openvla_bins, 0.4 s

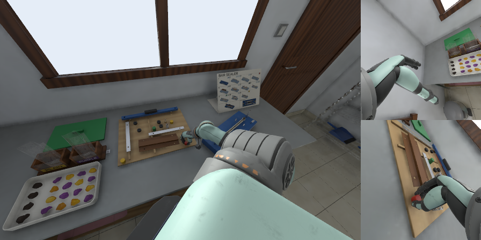R 33 137 734, -5 70 72, -84 -42 35, 13, tips 13 25 105, 20 50 106, 6 50 106. L -496 139 -19, -4 69 72, 79 47 -40, 81, tips 13 10 103, 18 -89 104, 3 -90 105. Base. Head -52 44. Camera 1449, 4 -69 -72

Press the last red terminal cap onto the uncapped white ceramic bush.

153 102 117 127 139 139 0 128 128 128 128 127 128 128 128 128 128 128 128 128 128 128 255 128 128 128 128 128 128 128 128 128 128 128 128 128 128
